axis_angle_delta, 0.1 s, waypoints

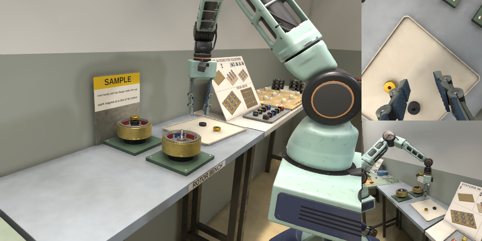R 436 -290 98, 0 1 -100, 79 61 0, 46. Base. Camera 61 640 358, 42 -86 -29, -89 -45 4

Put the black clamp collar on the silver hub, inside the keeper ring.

position: 1.8 -8.1 -2.0; rotation: -0.49 -0.76 0.42 1.0
base: 0.0 0.0 0.0
